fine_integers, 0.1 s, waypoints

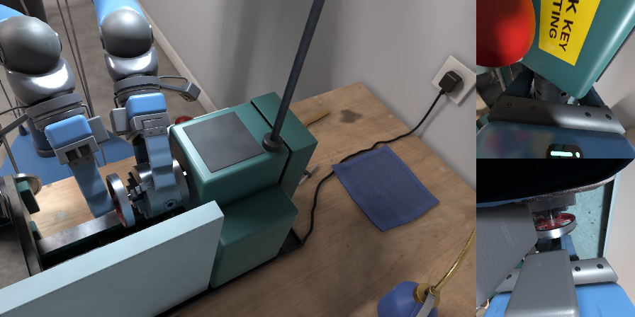R 747 -8 200, 72 8 -69, 69 0 72, 22. L 744 77 199, 82 -14 -56, 57 0 82, 81. Camera 1053 -46 682, -48 41 -78, 50 85 14
74668,-830,19969,17408,17923,8289,2206,74419,7717,19916,16578,15403,7243,8126

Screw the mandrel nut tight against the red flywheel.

74619,-799,19943,15471,15696,9893,2206,74426,7659,19905,16654,15519,7220,7175
